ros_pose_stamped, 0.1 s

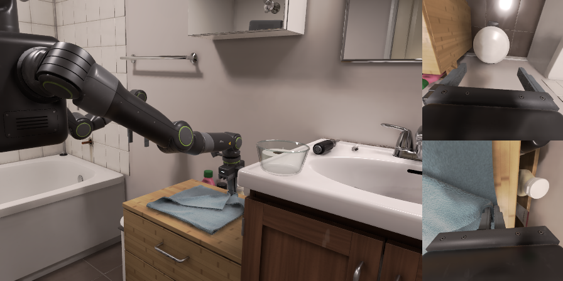R 707 -266 26, 12 0 -99, 99 0 12, 6. L 641 235 156, 0 0 -100, 0 100 0, 110. Camera -243 -932 479, 75 62 -21, 64 -77 3
right_pose: {position: {x: 0.7066, y: -0.2655, z: 0.0262}, orientation: {x: 0.705, y: 0.706, z: 0.042, w: 0.045}}
right_gripper: {position: 0.0062}
left_pose: {position: {x: 0.6407, y: 0.2349, z: 0.1560}, orientation: {x: 0.000, y: -1.000, z: -0.001, w: 0.001}}
left_gripper: {position: 0.1100}

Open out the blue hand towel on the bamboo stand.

right_pose: {position: {x: 0.7066, y: -0.2655, z: 0.0263}, orientation: {x: 0.705, y: 0.706, z: 0.042, w: 0.045}}
right_gripper: {position: 0.0225}
left_pose: {position: {x: 0.6408, y: 0.2350, z: 0.1558}, orientation: {x: 0.000, y: -1.000, z: -0.001, w: 0.001}}
